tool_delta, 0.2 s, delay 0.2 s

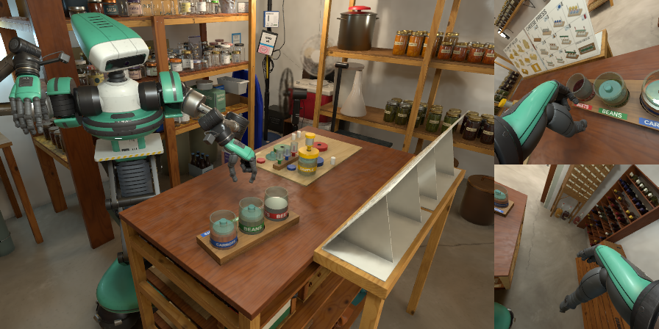R -606 327 921, 0 100 0, 31 0 -95, 96, tips 15 -12 123, 21 106 124, 4 106 125, -13 107 122, -28 104 102. L -11 530 951, 0 100 -2, -99 1 15, 23, tips 15 -20 124, 15 -73 126, 6 -44 74, -10 -40 66, -21 -40 59. Base. Camera 686, 0 45 89, 100 0 0

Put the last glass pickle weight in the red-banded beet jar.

R500500500500500500500 L399488506499499475499t500500500i500500500m500501499r500500500l500500500 B500500500
